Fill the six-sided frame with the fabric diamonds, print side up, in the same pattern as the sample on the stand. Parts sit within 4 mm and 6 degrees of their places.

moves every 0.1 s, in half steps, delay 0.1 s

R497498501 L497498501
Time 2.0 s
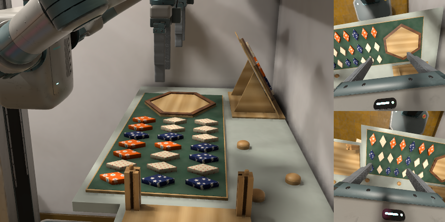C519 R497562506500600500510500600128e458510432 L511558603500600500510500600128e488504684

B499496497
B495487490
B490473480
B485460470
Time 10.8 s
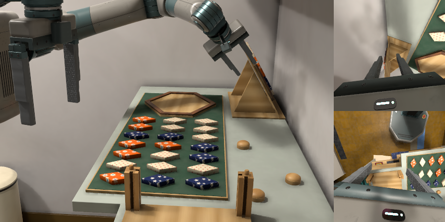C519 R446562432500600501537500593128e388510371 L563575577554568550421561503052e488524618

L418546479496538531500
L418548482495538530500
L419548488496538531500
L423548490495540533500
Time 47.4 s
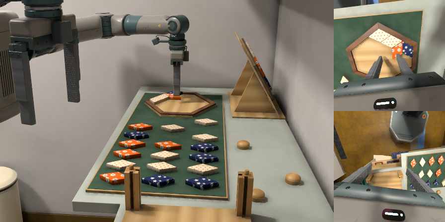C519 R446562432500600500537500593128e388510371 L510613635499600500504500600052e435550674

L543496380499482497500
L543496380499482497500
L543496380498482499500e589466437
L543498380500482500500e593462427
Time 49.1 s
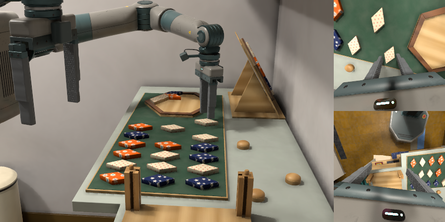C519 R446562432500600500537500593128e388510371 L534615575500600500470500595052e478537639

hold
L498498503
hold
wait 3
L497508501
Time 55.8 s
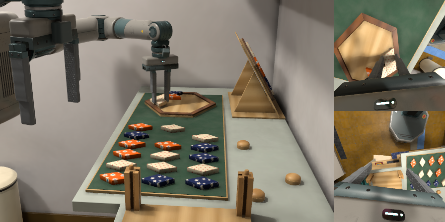C519 R446562432500600500537500593128e388510371 L493617621500600500408500461040e429553676

hold
hold
L498496499
L498486499
L497478498
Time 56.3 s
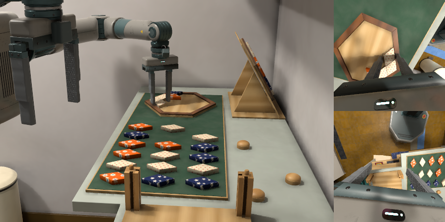C519 R446562432500600500537500593128e388510371 L493617621500600500408500461052e429553676

L495476489500508500500
L492480480500518500500
L489486462500532500500
L485490447500542500500
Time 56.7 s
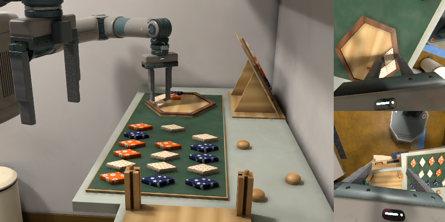C519 R446562432500600500537500593128e388510371 L493614620500600500407500464052e429553676

L480494429500548500500
L476496420500550500500
L475496414499550502500
L476496413499550502500
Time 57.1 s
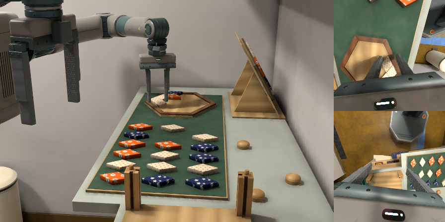C519 R446562432500600500537500593128e388510371 L491613610500600500401500489052e435551674

L477498411499550502500e565470464
L476498410500548500500e567466460
L475498411498548499500e567464456
L475498411498550499500
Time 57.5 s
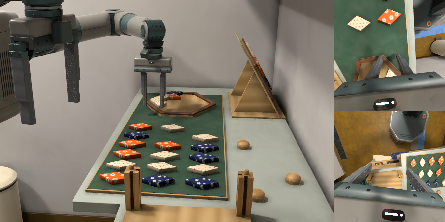C519 R446562432500600500537500593128e388509371 L487613595500600501402500518052e446546668

L475496411499550502500
L475496411499550502500
L475498411499550502500
L476498413498550499500
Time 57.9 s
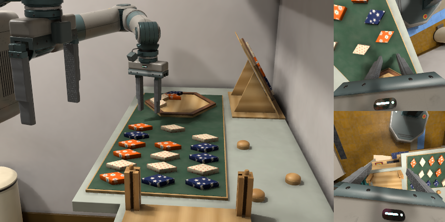C519 R446562432500600500537500593128e388510371 L484613580500600501411500546052e458541660

L476500413498550499500e572468423
L476500413498548499500
L475502411499548502500
L476504413499548502500
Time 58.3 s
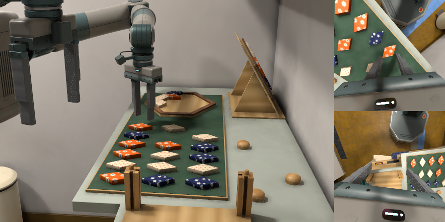C519 R446562432500600500537500593128e388510371 L480613565500600500428500570052e471536648

L478504421499550502500
L481506430498548499500
L484504449498542499500
L490502465498532499500
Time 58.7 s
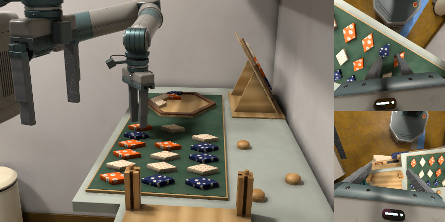C519 R446562432500600500537500593128e388510371 L477614551500600500451500587052e481533634

L493500481499520502500e513496477
Le505494489
hold
hold
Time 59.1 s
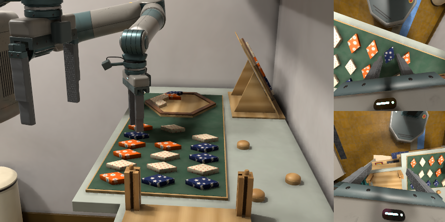C519 R446562432500600501537500593128e388510371 L476615546500600500465500594052e484532629

hold
hold
L497510501501498498500
L497520501
L497528501500498500500
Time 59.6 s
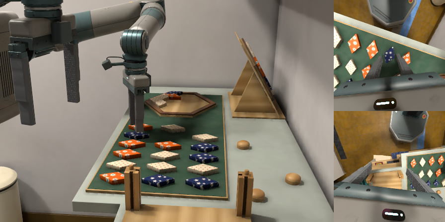C519 R446562432500600501537500593128e388510371 L476615546500600500464500593052e484532629

L497526501
L499518502
L497510501
hold
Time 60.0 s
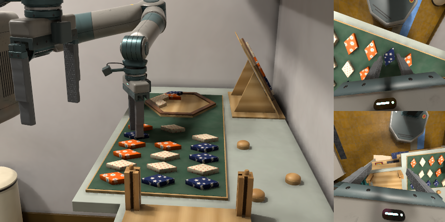C519 R446562432500600501537500593128e388510371 L476620546500600500464500593052e485535629

hold
hold
L498498499500500500460
L500498500500500500460
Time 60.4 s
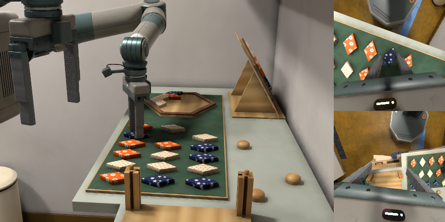C519 R446562432500600501537500593128e388510371 L476620546500600500464500593051e485535629

L499498502501500498460
hold
L497490501
L498476499
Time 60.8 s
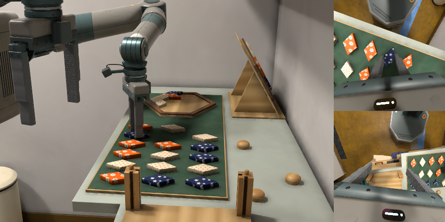C519 R446562432500600501537500593128e388510371 L476620546500600500464500593040e485535628

L501462506500498500500
L504456519500494500500
L511458541500488500500
L521466566500484500500e452494574
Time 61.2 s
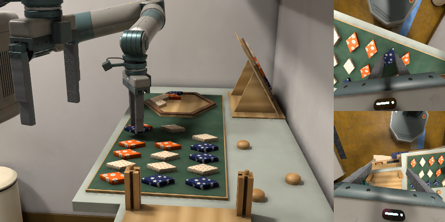C519 R446562432500600501537500593128e388510371 L476615548500600500462500592040e484533630

L531478592500482500500
L536486612500480500500
L541494623500480500500
L542496628500478500500
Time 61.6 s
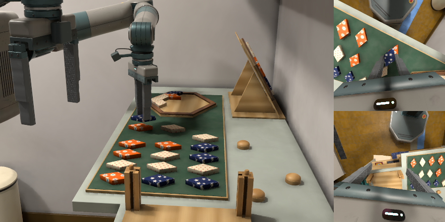C519 R446562432500600501537500593128e388510371 L481611563500600499452500588040e473534645

L544498630503478499500
L543498631503478499500
L543498631503480499500
L543498631503480499500
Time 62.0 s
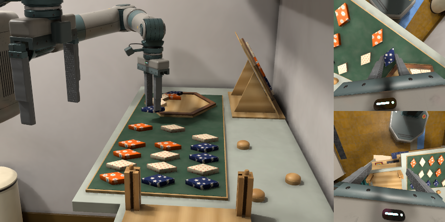C519 R446562432500600501537500593128e388510371 L488611582500600499443500582040e456542662

L544500630501480498500
L544500630501478498500
L544502630503478499500
L544502630503480499500
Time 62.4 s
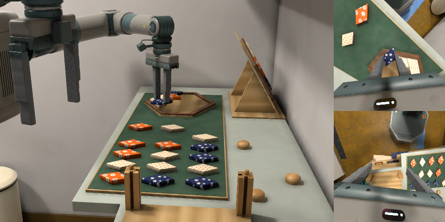C519 R446562432500600501537500593128e388510371 L495611605499600499433501575040e441548671

L544504622504480498500
L537504611503480499500e467518514
L530504589501480498500e478514507
L523502563501484498500e486510503
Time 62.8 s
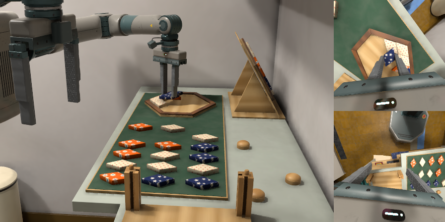C519 R446562432500600501537500593128e388510371 L502612628499600499424500565040e433551675

L514500538e494504501
L505498518503494499500
hold
hold
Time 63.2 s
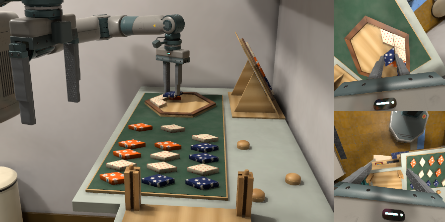C519 R446562432500600500537500593128e388510371 L505613635500600500420500560040e431553676

L498498499501500498500
hold
hold
hold
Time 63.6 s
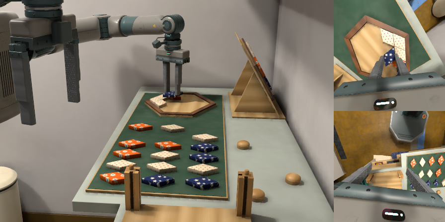C519 R446562432500600500537500593128e388510371 L505613635500600500420500560040e431553676

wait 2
L498504499
L499512497
L501516498
L499514497
L494508501
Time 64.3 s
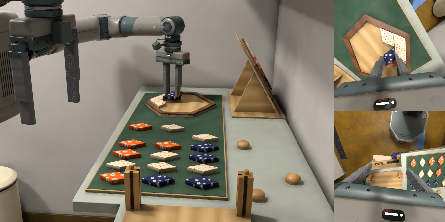C519 R446562432500600500537500593128e388510371 L505614635500600500420500560040e431553676

L489504505
L489504505
L493504503
L496504499
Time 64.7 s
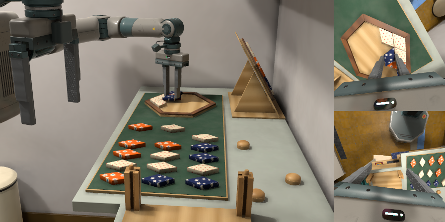C519 R446562432500600500537500593128e388510371 L504616635500600500420500560040e430553676

L497502501
L498500499
L498500499500500500512
L498498499
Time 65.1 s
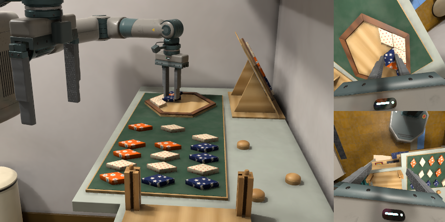C519 R446562432500600500537500593128e388510371 L504617635500600500420500560040e429553676

hold
hold
hold
L498488499
L497478498500502500500
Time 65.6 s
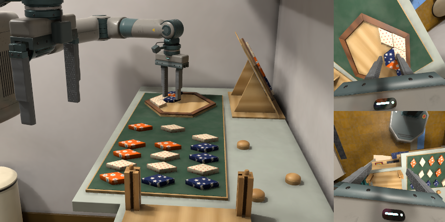C519 R446562432500600500537500593128e388510371 L504617635500600500420500560052e430553676

L497476486500506500500
L497480472500510500500
L496486447500516500500
L497490424500522500500
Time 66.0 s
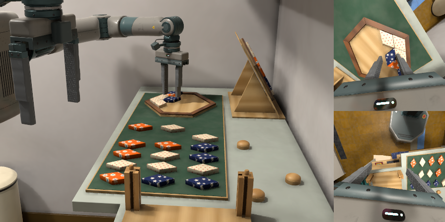C519 R446562432500600500537500593128e388510371 L504614633500600500422500563052e430553676

L497492400500526500500
L497494385500526500500
L495496377500526500500
L497498374498526499500e578466453
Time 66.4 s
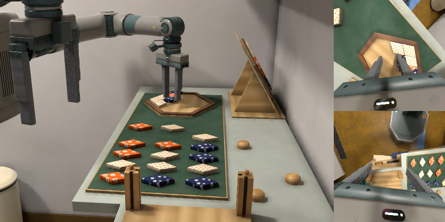C519 R446562432500600500537500593128e388510371 L504613616500600501432500573052e438549672

L497498374498526499500e582462448
L497498374498526499500
L496498375499526502500
L494500374499526502500
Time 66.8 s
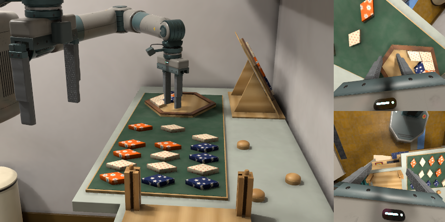C519 R446562432500600500537500593128e388510371 L505613598501600501442500582052e452543665

L494502374499526502500
L496504375498526499500
L497504385498526499500e577472416
L497504400498526499500
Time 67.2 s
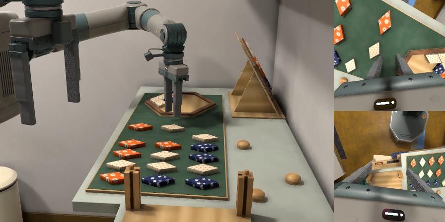C519 R446562432500600500537500593128e388510371 L505614574500600501457499590052e467538652

L496502426498522499500
L497502450497518501500
L498500474
hold
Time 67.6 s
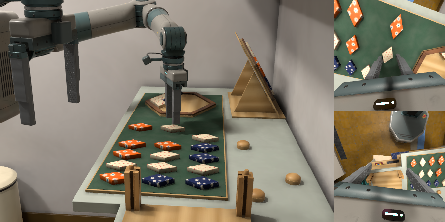C519 R446562432500600500537500593128e388510371 L505615562500600500469500595052e476535641

L498498496500502500500
L498498499
hold
hold
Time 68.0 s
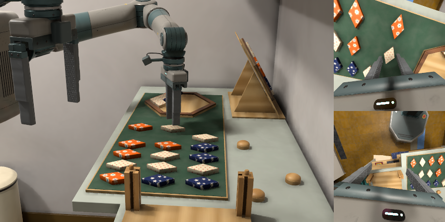C519 R446562432500600500537500593128e388510371 L505615561500600500470500596052e477535640

L497508501
L497520501
L497526501500502500500
L498526499
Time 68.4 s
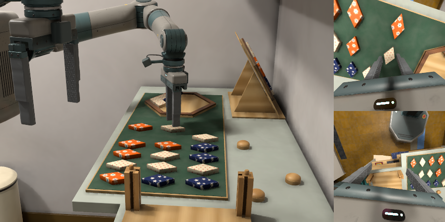C519 R446562432500600501537500593128e388510371 L504617561500600500470500596052e477536640

L498518499
hold
hold
hold
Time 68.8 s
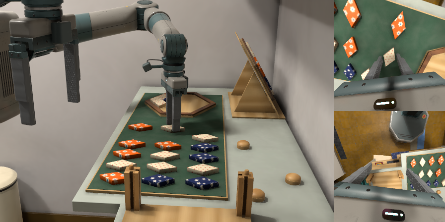C519 R446562432500600501537500593128e388510371 L505620561500600500471500596052e478537640

L497500501500500500460
L497500501500500500460
L497498501500500500460
L498498499498500499490
L498496499498500499490
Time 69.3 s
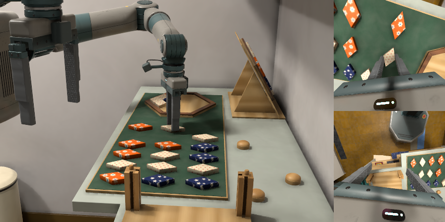C519 R446562432500600501537500593128e388510371 L504620561500600500471500596040e478537640

L498484499500500500490
L499470502500498500500
L499456509500492500500
L501452520501482498500
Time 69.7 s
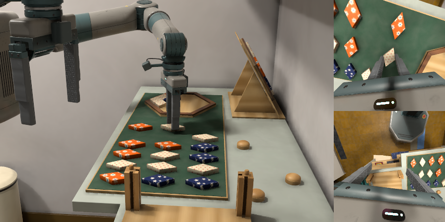C519 R446562432500600501537500593128e388510371 L504619561500600500471500596040e478537640

L502460540501470498500e476488530
L506472557500460500500e468496538
L510484576500454500500e456506552
L512490587502454501500e453512553
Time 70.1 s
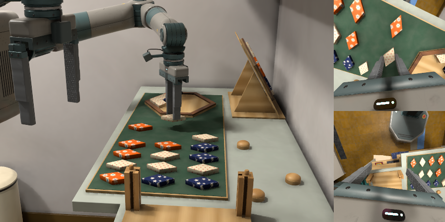C519 R446562432500600501537500593128e388509371 L505612566500600500457500591040e473535645

L512494594502452501500
L511496596502452501500
L509498595500452500500
L512498594501454498500
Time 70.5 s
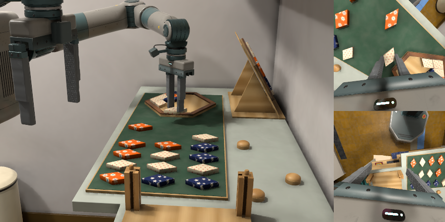C519 R446562432500600501537500593128e388510371 L507611581500600500434500575040e464538655

L512498594501454498500
L512498594503452499500
L509498595503452499500
L511498593500452500500
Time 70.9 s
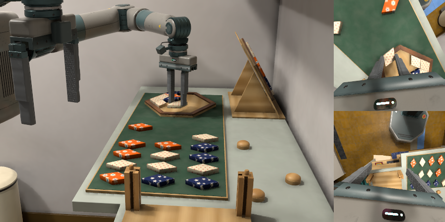C519 R446562432500600501537500593128e388510371 L509611597500600500416500554040e455542663

L511498596500452500500
L511498596500452500500
L511498596503454499500
L511496593503454499500
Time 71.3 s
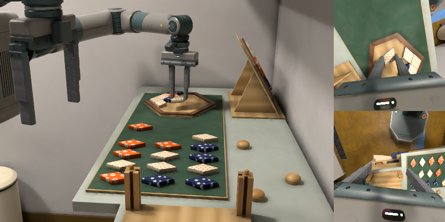C519 R446562432500600501537500593128e388510371 L511611614500600499404500529040e446546668

L511498593503452499500
L511498593501452498500
L512502594501452498500
L512502594501454498500
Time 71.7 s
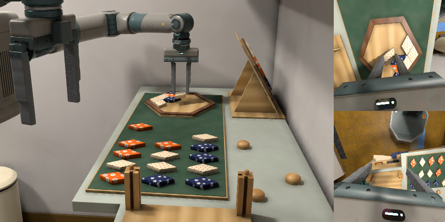C519 R446562432500600501537500593128e388510371 L513611630500600500400500501040e439549672

L511504586503452499500
L509504573503454499500
L505504554501460498500
L502502537500470500500
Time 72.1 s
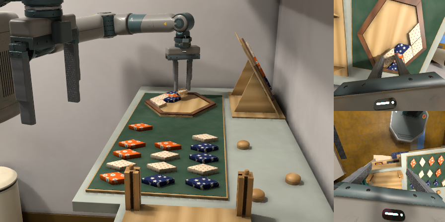C519 R446562432500600500537500593128e388510371 L515612645500600500404500473040e435550674

L500500519500482500500
hold
hold
hold
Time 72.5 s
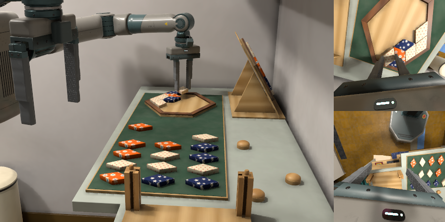C519 R446562432500600500537500593128e388510371 L516613649500600500408500461040e434551674

hold
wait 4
L499504502
L499512502
L499516502
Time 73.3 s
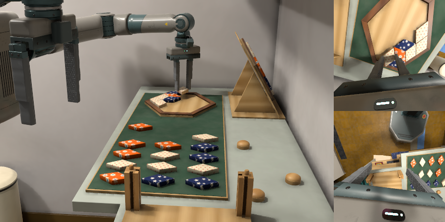C519 R446562432500600500537500593128e388510371 L516613650500600500408500460040e434551674

L496514499
L494508498
L491504496
L492504497
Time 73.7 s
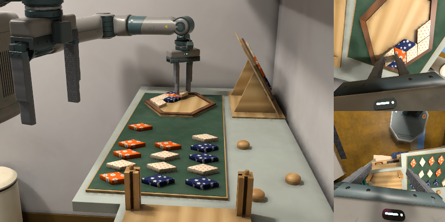C519 R446562432500600500537500593128e388510371 L515616650500600500408500460040e434551674

L494504498
L496504499
hold
L498500499
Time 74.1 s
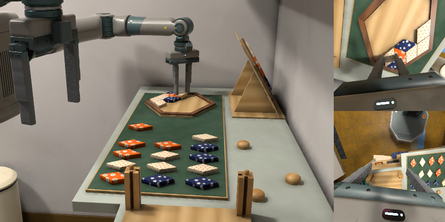C519 R446562432500600500537500593128e388510371 L515617650500600500408500460040e433551675

L498498499501500498512
hold
hold
hold
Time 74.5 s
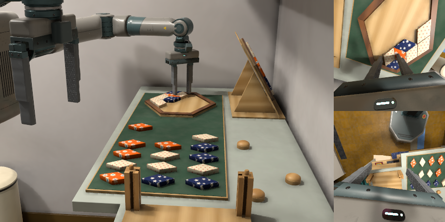C519 R446562432500600500537500593128e388510371 L515617650500600500408500460052e433551675

hold
L498488499
L497480498500502500500
L493476488500510500500
L487478477500518500500
L478484457500530500500
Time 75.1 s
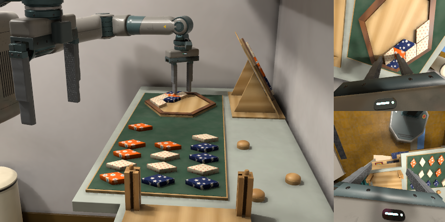C519 R446562432500600500537500593128e388510371 L515615649500600500408500462052e433551675

L470490440500538500500
L463494421500546500500
L457496409499548502500
L454496403499548502500
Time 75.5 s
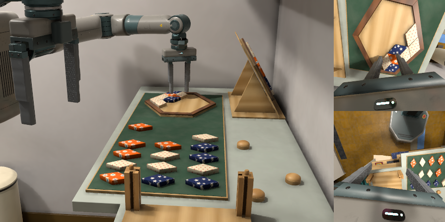C519 R446562432500600500537500593128e388510371 L512613642501600500403501478052e433551675

L452496399499548502500
L452496399500548500500
L453498397499548502500
L452498399499546502500
